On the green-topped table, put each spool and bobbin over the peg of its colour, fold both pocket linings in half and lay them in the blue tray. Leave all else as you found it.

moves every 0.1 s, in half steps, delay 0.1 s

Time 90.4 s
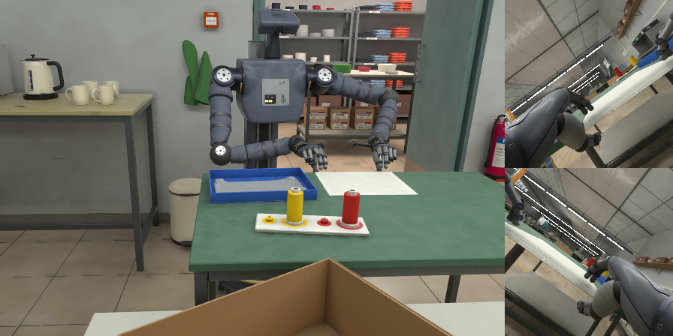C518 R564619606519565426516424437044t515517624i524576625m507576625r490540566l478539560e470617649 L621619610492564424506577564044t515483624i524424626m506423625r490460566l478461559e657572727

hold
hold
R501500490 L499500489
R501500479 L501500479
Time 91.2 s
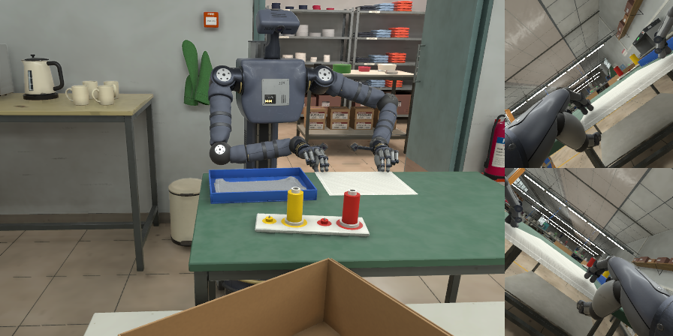C518 R564619599519565426516424437044t515517624i524576625m507576625r490540566l478539560e470616647 L622619603492564424506577564044t515483624i524424626m506423625r490460566l478461559e656576723

R499492489t500506499i500497499m500498499l501500499 L501492490t500495500i500503500m500502500l501500500
R500486500t500504500i500497500m500496500l501500500 L502486501t500497500i500504500m500503500
R499482504i500499500m500499500 L501482504i500502500m500501500
R499480504t500505499i500498500m500497500r500500498l500500499 L501480504t500494499i500504499m500504499r500499499l500500499
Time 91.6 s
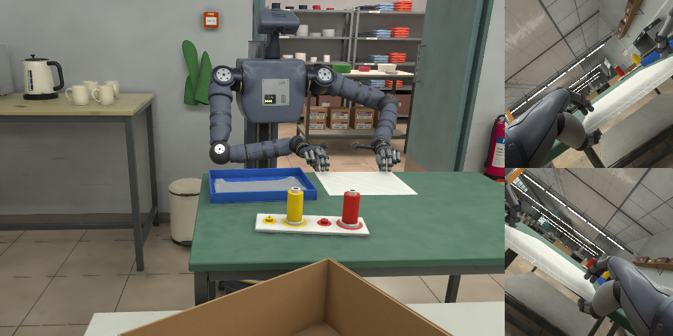C518 R564617598519565426516424437037t515522624i524574625m506574625r490540566l479539560e470615646 L622617602492564424506577564038t515480624i524427626m506426625r490460566l479461559e656575722

R499482504t500503500i500495500m500495500r500500501l500499500 L499482504t500496500i500504500m500505500r500500501l500501500
R498486506t500503500r500500501e503496492 L499486504t500496500i500505500r500500501
R498490506t500502500i500496500m500496500r500500501l500500501 L501490504t500497500i500504500m500504500l500500501
R499494504t500503500i500496500m500495500 L501494504t500497500i500505500m500505500
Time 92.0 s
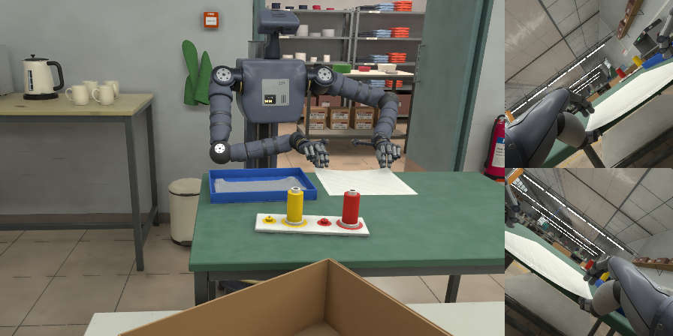C518 R564613599519565426516424437029t515525624i524569625m506569625r490540566l479539560e471615645 L622613603492564424506577564028t515475624i524432625m506431625r490460566l479461559e657573724

R499500504t500503500i500496500 L501498504t500497500i500505500m500505500
Ri500496500m500495500 L501504504t500497500i500505500m500504500
R499504504t500503500i500496500m500495500 L501506504t499496500i500504500m500505500
R501506504t500503500i500496500m500495500 L499506504t499496500i500505500m500505500
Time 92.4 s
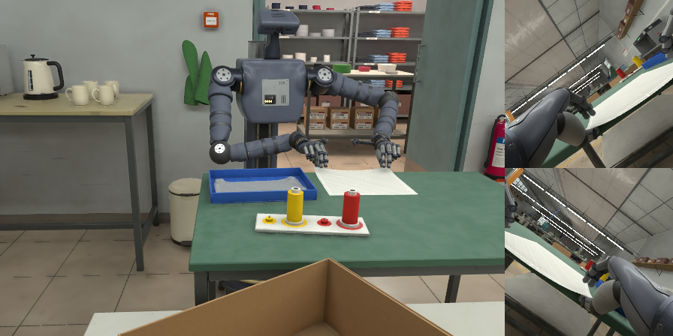C518 R564614599519564426516424438020t515528624i524564625m506563625r490540566l479539560e470615645 L622614604492564424506577564019t515471624i524438625m506437625r490460566l479461560e657573724

R501506504t500503500i500496500m500495500 L499504504t500496500i500504500m500505500
R499504504t500503500i500495500m500495500 L501504504t500496500i500505500m500505500
R499504504t500503500i500495500m500495500 L501504504t500496500i500505500m500505500
R499506504t500504500i500495500m500495500 L501504503t500496500i500505500m500505500
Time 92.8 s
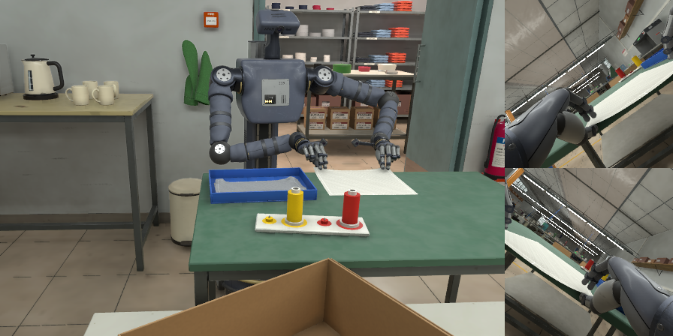C518 R564615600519564426516424438010t515532624i524559625m506557625r490540566l479539560e470615646 L622615605492564424506577564008t515466624i524444626m506443625r490460566l479461560e657573725

Rt500504500i500495500m500495500 L499502502t500496500i500506500m500505500
Rt500504500i500495500m500495500 Lt500496500m500505500
Rt500504500i500495500m500495500 Lt500496500i500506499m500505500
Rt499504500i500495500m500495500 Lt500496500i500505499m500505500
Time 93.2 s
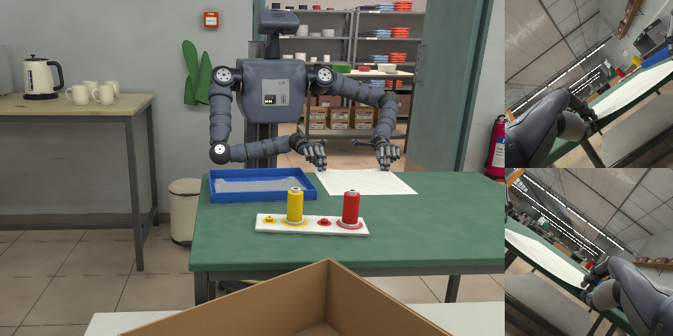C518 R564615600519565426516424437000t516537624i524553626m507551626r490540566l479539560e470616646 L622615605492564424506577564000t515462624i524449626m506449626r490460566l479461560e657573725

R499500502t499504500i500495499m500496500 L500502500t500495500m500504500
Rt500505500i500495499 Lt500494500i499503499
Rt500506500 Lt500492499m500502499
Rt500508499 L500502500t500492497i498505498m499505497r500500499
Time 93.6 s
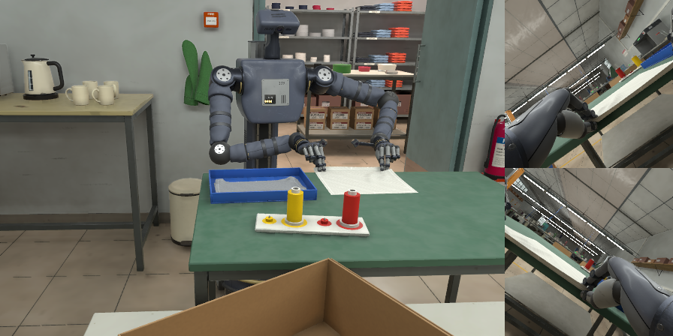C518 R564615601519564426516424438000t515537626i525549625m507550627r490540566l479539560e470616646 L622615605492564424506577564000t515461626i525450626m507450627r490460566l479461560e657573725

Rt500507498i498497499m499495497l500500499 Lt501487495i497507497m499508496r500500497l500500498
Rt501513496i497494498m499492496r500501498l500500498 L500502500t501484494i497509497m498510495l501500497
Rt501517494i497492497m498490495r500500497l501500497 Lr500500497
Rr500500497 Lm499510495r500500497l501499497
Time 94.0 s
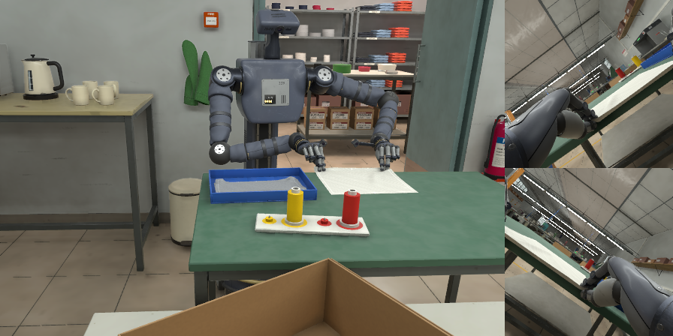C518 R564615601519564426516424438000t515538626i524548625m507550627r490540564l479539558e470616646 L622615605492564424506577564000t515460625i525451625m505450626r490460563l479461557e657573725

Rt502517494r500500497l501501497 Li496508497r500500497
R498500499r500500497 L500500500r500500497l500500498
R498498499r500500497l501500498 L498498499r500500497l500500498
Rr500500497l500500498 Ll500500498
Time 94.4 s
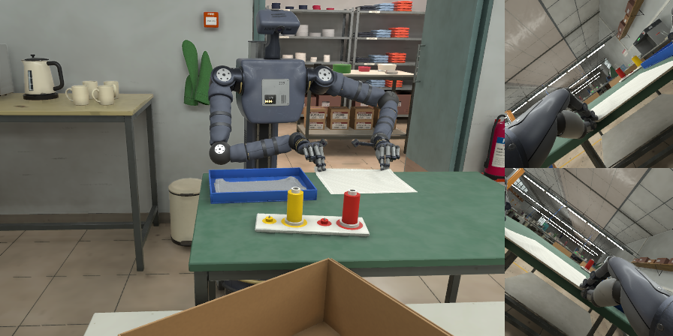C518 R564615601519564426516424438000t515539625i524548625m505549627r490540561l479540555e470616646 L622615605492564424506577564000t515460625i524451625m507451626r491460560l479460554e657573725

Rl500500498 Lr500499497l500499498
Rm500491495r500501497l500500498 Ll500499498
Rl500501498 Lr499499498
Lr499499499l500499499
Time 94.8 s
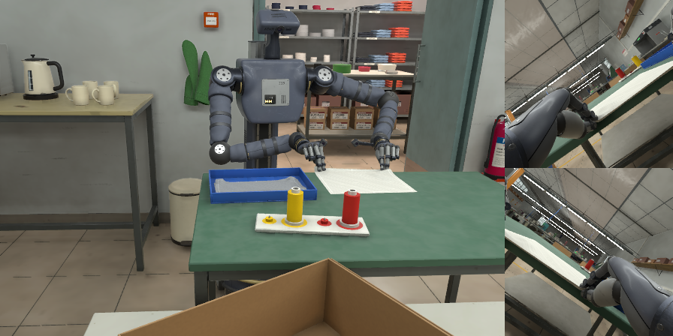C518 R564615601519564426516424438000t515539625i524548625m506549627r490541557l479540552e470616646 L622615605492564424506577564000t515460625i524451625m507451626r490459557l479459552e657573725

Rr500501499l500501499 Ll500499499
R499494497l500501499 L501494498501500498500r500498499
R500478494504500501500 L502478494505500498500
R500462487510500501500r499501499 L502462488511500499500e508470494
R502450477514500503500 L502450477515500499500e510458482
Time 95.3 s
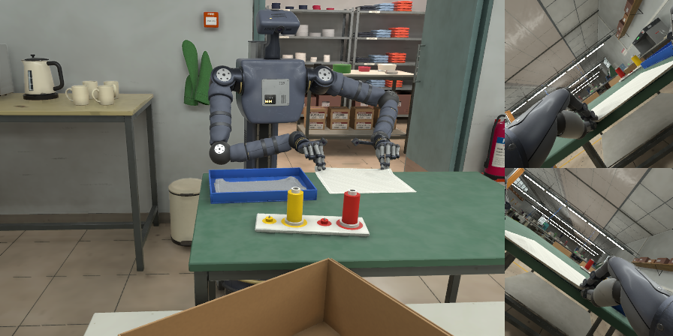C518 R564612600519566427517425436000t515540625i524548625m506549626r490542557l478542551e471614645 L622612604493566426507575566000t515460625i524451625m507451626r490457556l478458551e657570724

R502444469515500505500r500501499 L502444471516500497500
R504442465518500504500e524468468 L501442466518500498500
R502444465518500504500e526466467 L502444463520500498500
R502446463518500504500e526466469 L503444461518500498500
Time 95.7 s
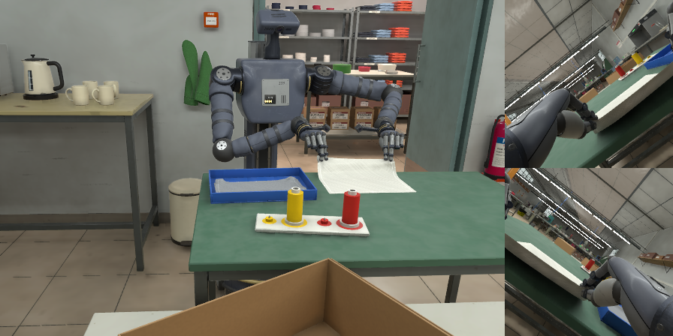C518 R564600593517575436518434427000t515540625i524548625m506549626r490543556l478542551e476608638 L623601598493575434508566575000t515460625i524451625m507451626r490457556l478458551e659560718

R502448458520500505500 L501444460518500498500
R502444456520500505500 L502442458520500498500
R502442458519500507500 L502440456522500499500
R504434457520500505500 L503432454520500498500
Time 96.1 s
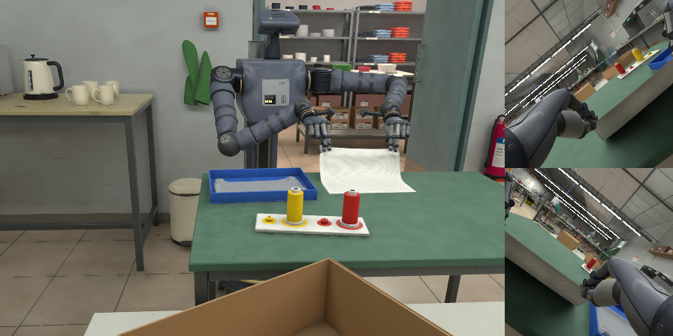C518 R565589585513584448521446418000t515540625i525548625m506549626r490543556l478542551e483600632 L623589589494584446509554583000t515460625i524451625m507451626r490457556l478458551e658546707

R503420454520500505500 L503416454520500498500
R502406458516500503500e538424464 L504404457518500498500
R502400465509500503500e531418464 L502396465513500498500
R497400472508500503500e514406460 L496396473509500499500e473440474
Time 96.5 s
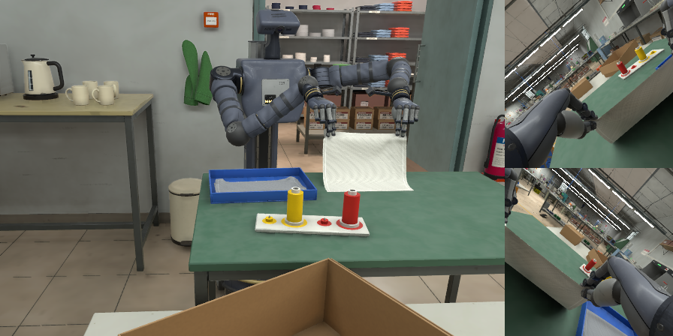C518 R566571576511591459522458412000t515540625i525549625m506549626r490543556l478542551e491584624 L624571580496591458509542590000t515460625i524451625m507451627r490457556l478458551e653528697

R488402479508500503500e492392457 L488398479506500500500e474450476
R467412486e461396459 L466412488504500499500
R435440499e419426466 L434440502503498499500
R408468510499498497500e390458475 L408468515498498499500
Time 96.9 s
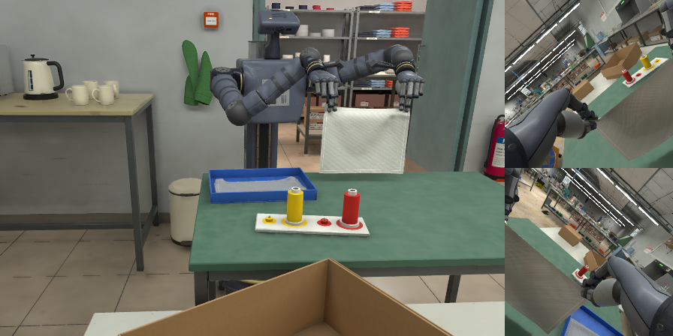C518 R561552572509592463523462411000t515540625i525549625m506549626r490543556l478542551e483563616 L620552577496592462509538592000t515460625i524451625m507451627r490457556l478458551e647517694

R396488519496498499500e390488487 L397486523496498501500
R397498524496498499500e399512499 L397496528
R401502523498498499500e409520507 L399500529497498501500
R399500522498498499500 L400498527497498501500
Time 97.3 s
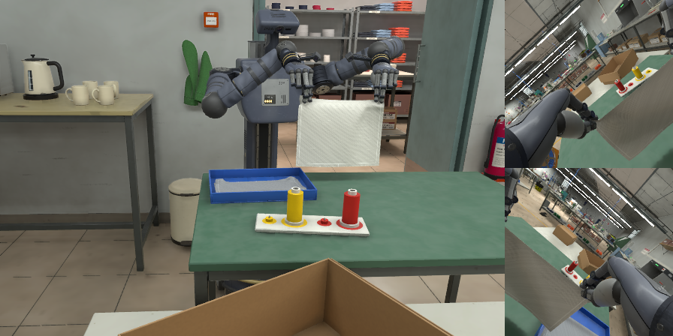C518 R539549576511591460524459412000t515540625i525549625m506549626r490543556l478542551e461564615 L598549582497592460508540591000t515460625i524451625m507451627r490457556l478458551e643511692

R397500522498498499500 L398498526497498501500
R397498524498498499500 L398498526497498501500
R399498522497498501500 L397500528497498501500
R399498522497498501500 L399498529498498499500e451468464
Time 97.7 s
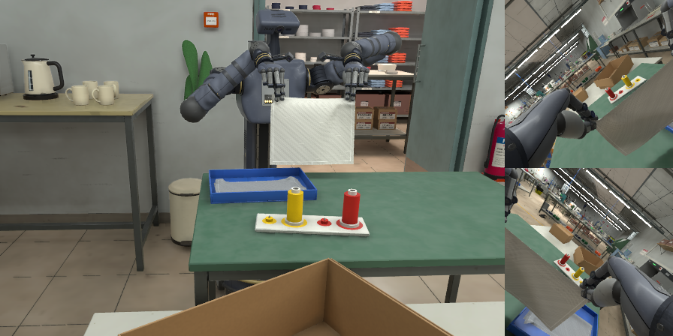C518 R517549581512590459525457413000t515540625i525549625m506549626r490543556l478542551e441568620 L576548587497590457506543590000t515460625i524451625m507451626r490457556l478458551e636507685

R399498522498498499500 L400498527496498499500e443464463
R397498524498498499500 L398498526496498501500e440468460
R399498522498498499500 L397498528497498501500e433470460
R402498521498498499500 L402498527498498499500e428472463
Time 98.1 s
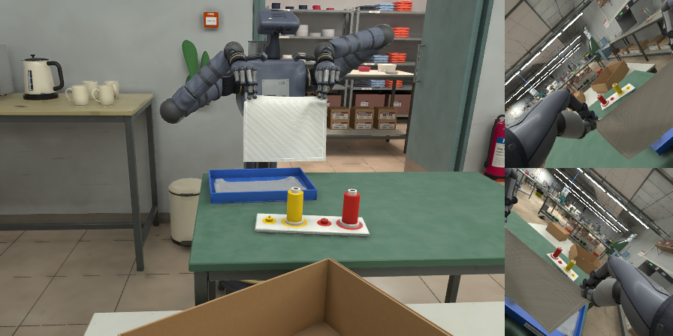C518 R495548586513589457526455415000t515540625i525549625m506549626r490543556l478542551e420570632 L554548593497589455505545589000t515460625i524451625m507451626r490457556l478458551e623499676

R404500520498498499500e398490592 L407498525498498499500e425474466
R418498518 L418498523497498501500e433478473
R442498516498500499500 L441498518
R467498510 L467498510
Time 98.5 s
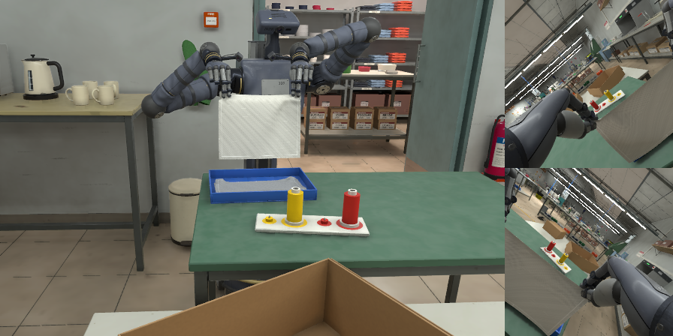C518 R476548590514588456527453416000t515540625i525549625m506549626r490543556l478542551e401568650 L534547598498588453503547588000t515460625i524451625m507451626r490457556l478458551e609495670

R489500502 L489500502
hold
hold
hold
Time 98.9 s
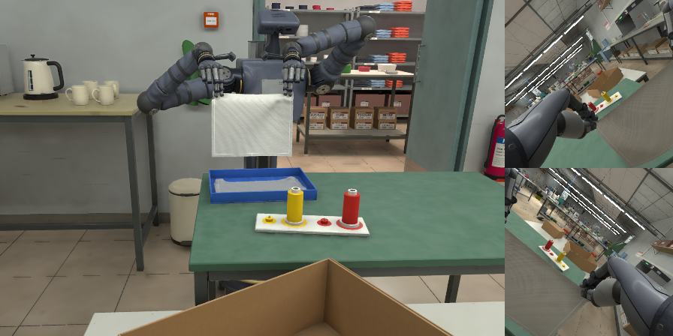C518 R474548591514588455527453416000t515540625i525549625m506549626r490543556l478542551e400567653 L532547599498588453503547588000t515460625i524451625m507451626r490457556l478458551e607494670

hold
hold
hold
hold
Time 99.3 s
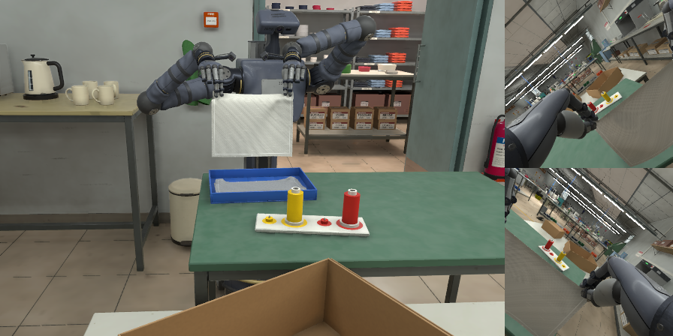C518 R474548591514588455526453416000t515540625i525549625m506549626r490543556l478542551e400567653 L532547599498588453503547588000t515460625i524451625m507451626r490457556l478458551e607494670

hold
L500500500498500499500
hold
hold
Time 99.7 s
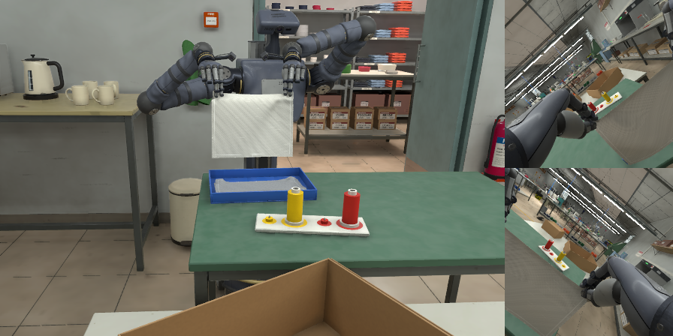C518 R474548591514588455526453416000t515540625i525549625m506549626r490543556l478542551e400567653 L532547599498588453503547588000t515460625i524451625m507451626r490457556l478458551e607495669

hold
hold
hold
R501508484502498501500 L503506484504500499500
R505516466506498502500 L505516466506500500500
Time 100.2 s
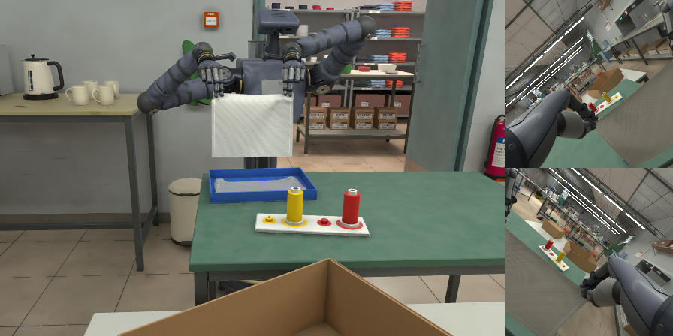C518 R474548591514588455527453416000t515540625i525549625m506549626r490543556l478542551e400568653 L532548599498588453503547588000t515460625i524451625m507451626r490457556l478458551e607495669

R509526444509500503500 L509526444508500501500
R510530427511500504500 L510532427511500499500e491526471
R512532424509500503500 L512532422511500499500e485526469
R509530425508500503500 L511528425508500501500e485530469
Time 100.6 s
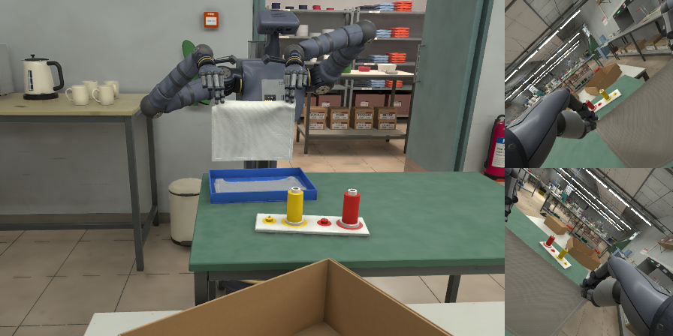C518 R475554578513592462528460413000t515540625i525549625m506549626r490543556l478542551e407571644 L534554586499592460503540591000t515460625i524451625m507451626r490457556l478458551e605501663

R508526427 L510526427504500499500e485532469
R510522427 L510524427e485532471
R510520427 L511522425e483534471
R510522427 L510520427e482534473
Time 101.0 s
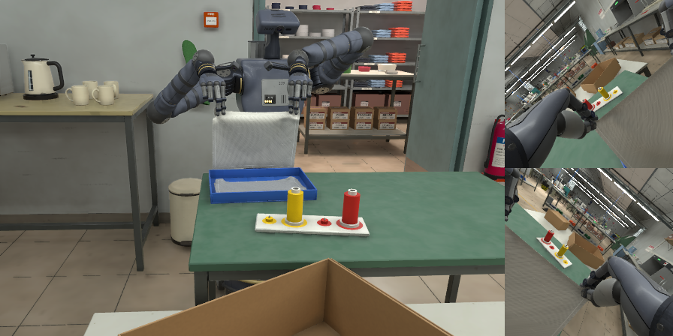C518 R477560562512593465529463412000t515540625i525549625m506549626r490543556l478542551e415574638 L536559570499593463503537593000t515460625i524451625m507451626r490457556l478458551e601508656

R510524429 L512524430e480536472
R509530431 L512530430e478540473
R508540433 L512538430e474544472
R508548433 L508546433497500501500e472548471
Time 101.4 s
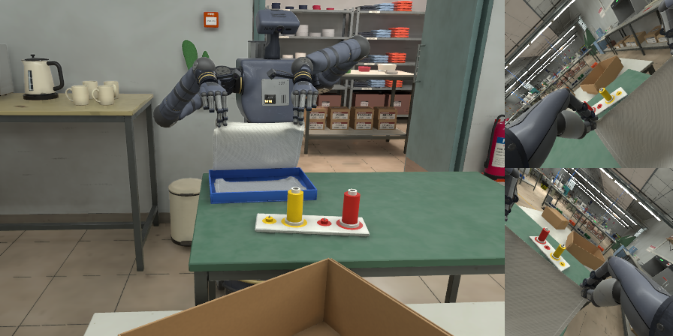C518 R480566547512593465529463412000t515540625i525549625m506549626r490543556l478542551e423577632 L538565555499593463503537593000t515460625i524451625m507451626r490457556l478458551e596516650

R507554437497502501500 L507554437
R508558441 L508558439
R509560442496500499500 L510560440496500499500e473574474
R508558448 L508560446e477582480
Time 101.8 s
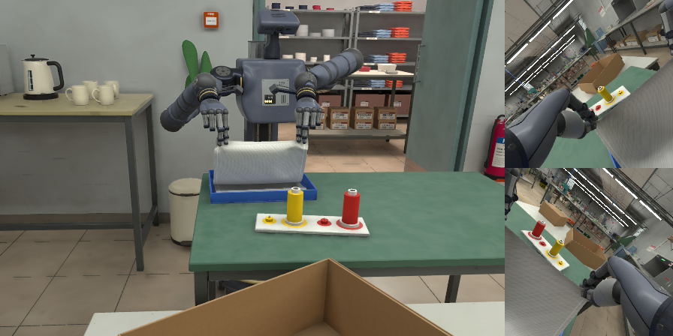C518 R482578533511593464528462412000t515540625i525549625m506549626r490543556l478542551e429580630 L540577541498593462503538593000t515460625i524451625m507451626r490457556l478458551e590530644

R503554480 L503558478e498568489
R497548516 L499550516
R492536548 L494536549497500501500
R490526564 L492526565
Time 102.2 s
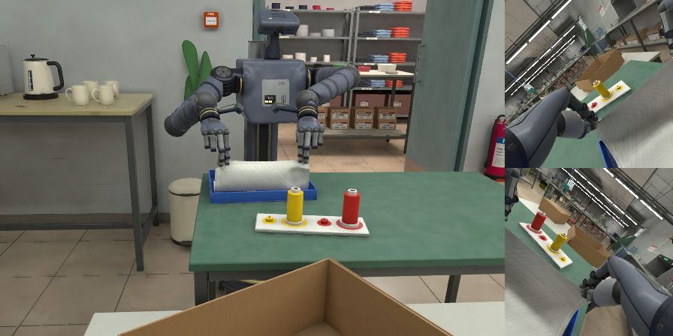C518 R482590531512592463528461412000t515540625i525549625m506549626r490543556l478542551e427586633 L540589539499592461503539592000t515460625i524451625m507451626r490457556l478458551e593539643

R490528564498500499500 L492528565
R492532559498500499500 L492534559498500499500e530504506
R492536552 L494538553e527506507
R492534548498500499500 L494536549e521510505
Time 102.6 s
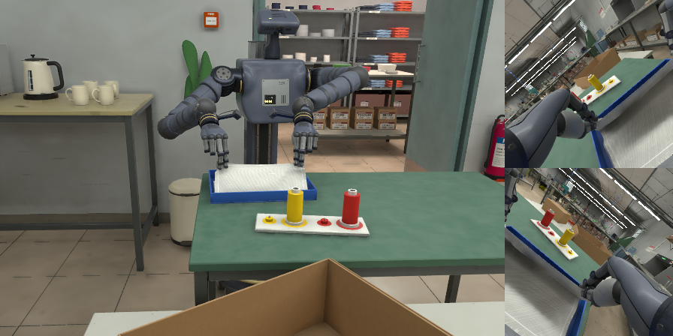C518 R480596544512592462528460413000t515540625i525549625m506549626r490543556l478542551e419590643 L538596552498591459504541591000t515460625i524451625m507451626r490457556l478458551e600539645

R494532542 L496534543500500500500e516514503
R496530537 L496532537498500499500e512516502
R495532532500500500500 L497534533e510518501
R496530530498500499500 L496532530e506518500
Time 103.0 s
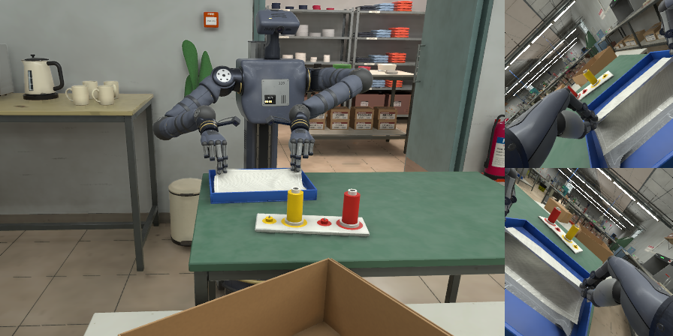C518 R479603553513591461528459413000t515540625i525549625m506549626r490543556l478542551e413592651 L537603561499591458504542591000t515460625i524451625m507451626r490457556l478458551e603543645

R497528527 L497530528500500500500e504518499
R497522522 L498524525e508512503
R497514514 L499514515e504508501
L501506504500500500500e502504501
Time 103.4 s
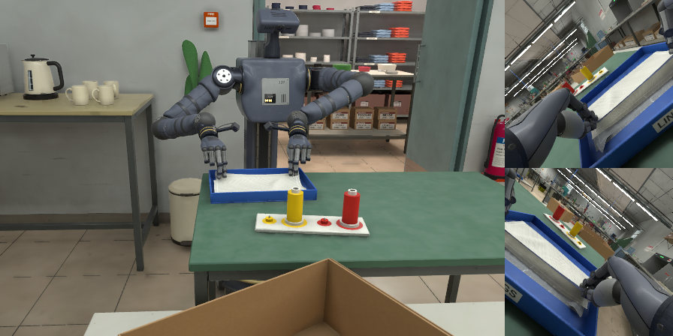C518 R478609558513591460528458414000t515540625i525549625m506549626r490543556l478542551e411594656 L536609567498591458504542591000t515460625i524451625m507451626r490457556l478458551e605546645

L500498500
hold
hold
hold
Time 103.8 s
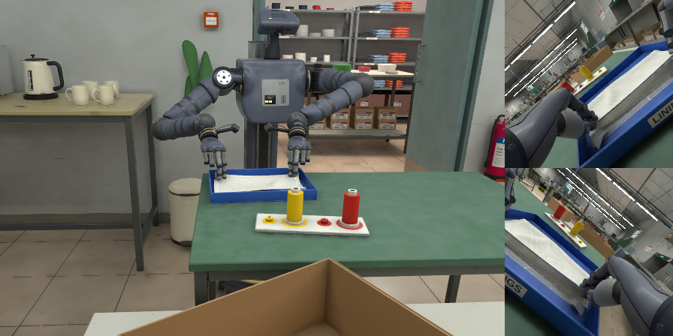C518 R478609558513591460528458414000t515540625i525549625m506549626r490543556l478542551e411594656 L536609567498591458503542591000t515460625i524451625m507451626r490457556l478458551e605546645

Rt501514495i497494498m499493496 Lt502486495i498507497m498507496
R499500502t501504497i499503500m500502498r500500503l501499502 Lt501496498i500498500m499498498r500501503l500501501
Rt500491499i501513500m501515499r500499504l500499504 Lt500509499i501486501m500485499r500501504l501502506
Rt500484500i500516500m501521500r500498508l501498507 Lt500515500i501479502m500481500r500502508l501502505
Rt500484501i500518500m500518500r500499504l500498506 L501498503t500516500i499485499m500483500r500501504l500501504
R501498503i499512500m500508500 Lt500509500i499490499
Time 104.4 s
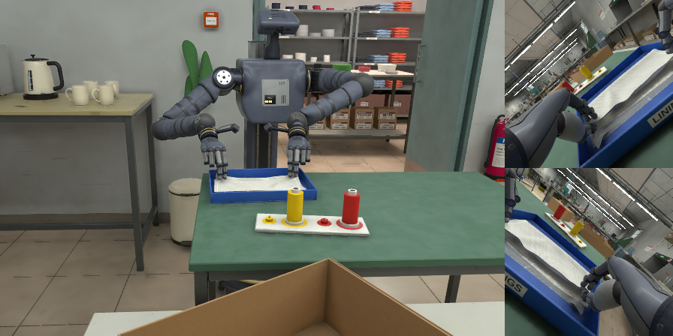C518 R478609558513591460528458414018t515530624i524561625m507565626r490541562l479540556e411594656 L536609567498591458503542591019t515470625i525437627m506436626r490459562l479460556e605546645

R501496504t500497500r500500502l500500502 L499496504m500497500r500500502l500500502
R501494504 L498494506
R498486506 L498486506
R497478508r500500502 L500478506r500500502l500500501
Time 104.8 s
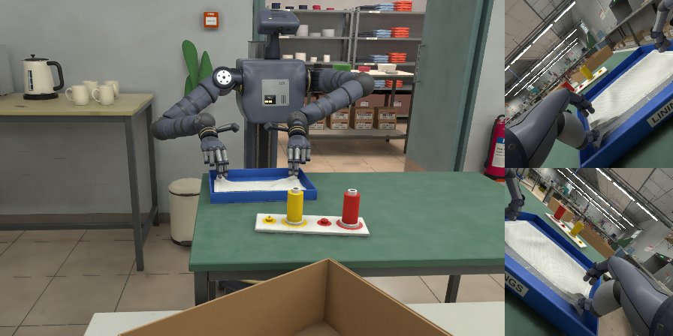C518 R478608559513591460528458414030t515524625i523570626m507569625r490541565l478539559e410593656 L536608568498591458503542591030t515476624i524431626m506430626r490459564l478460558e605545646

R499464510r500499501 L499464510
R500454513 L498454512e508464507
R499448515 L497448516l501500501e506464506
R498448518t500496500i500503500m500504500 L498448518t500504500i500496500m500496500e509462510
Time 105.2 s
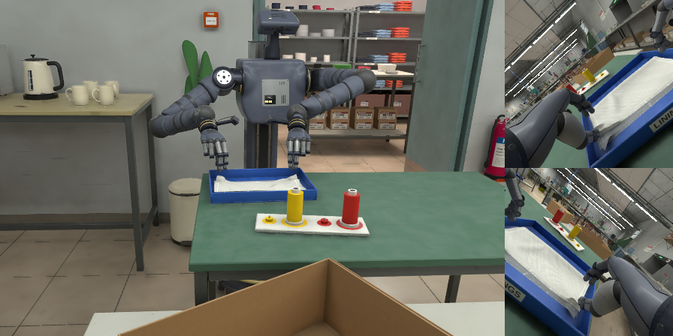C518 R478600562513591460528458414030t515524625i523570626m507569625r490540566l479539559e408589655 L536600570498591458503542591030t515476624i524431626m506430626r490459566l478460559e607539647

R495452520t500488500i500512500m500512500 L497452520t500512500i500488500m500488500e507466509
R493456525t500480500i500519500m500520500 L494454523t500520500i500480500m500480500e506468508
R491446531t500477500i500523500m500523500 L491446533t500523500i500477500m500478500e507464511
R491436537 L491438539e508458513
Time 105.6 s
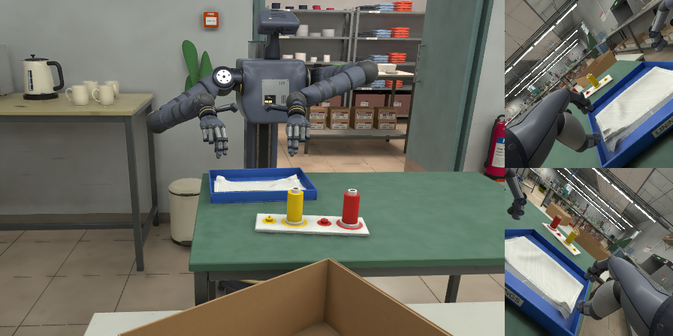C518 R476589566513591460528458414061t515509625i523585626m507585626r490540566l479539559e405584655 L535589575498591458503542591061t515491625i524415626m506415626r490459566l479460559e608531649

R492442535 L492444535e506462513
R495458526 L495458526e502468511
R498480512 L496478511e500484506
Ll500501500
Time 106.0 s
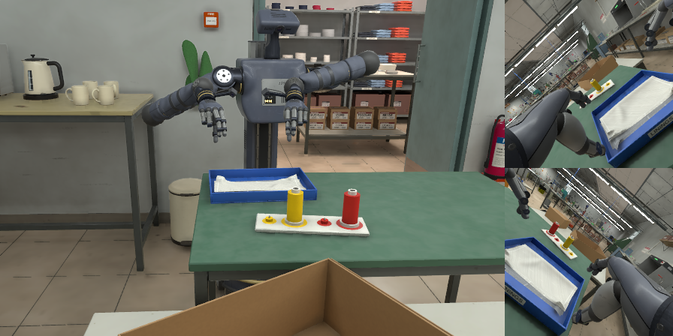C518 R475578573513591460528458414085t515497625i523597626m507597626r490540566l479539559e402579656 L533578582498591458503542591084t515503624i524403626m506404626r490459566l479460559e609525651

R500500500
hold
hold
hold
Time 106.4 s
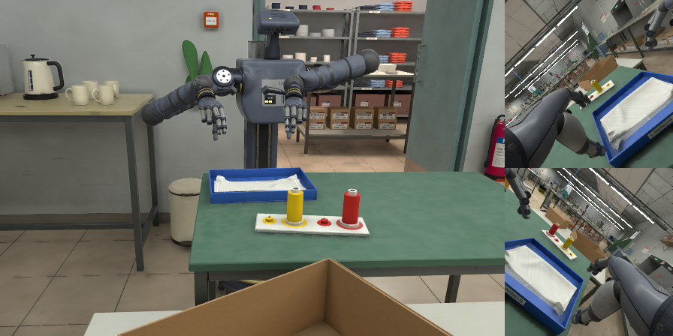C518 R475578573513591460528458414085t515497625i523597626m507597625r490540566l479539559e402579656 L533578582498591458503542591084t515503624i524403626m506404626r490459566l479461560e609525651

hold
hold
hold
hold
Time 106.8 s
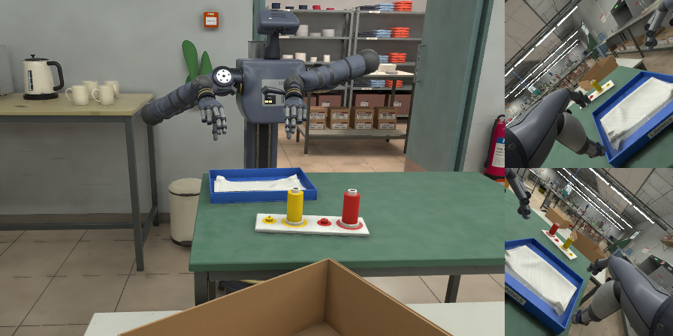C518 R475578573513591460528458414085t515497625i523597626m507597625r490540566l479539559e402579656 L533578582498591458503542591084t515503624i524403626m506404626r490459566l479461560e609525651

hold
hold
hold
hold
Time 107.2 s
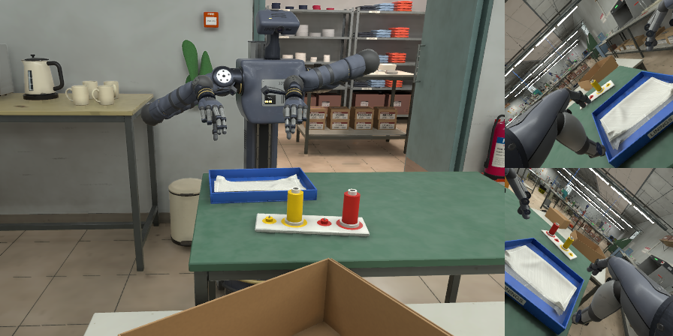C518 R475578573513591460528458414085t515497625i523597626m507597625r490540566l479539559e402579656 L533578582498591458503542591084t515503624i524403626m506404626r490459566l479461560e609525651

done
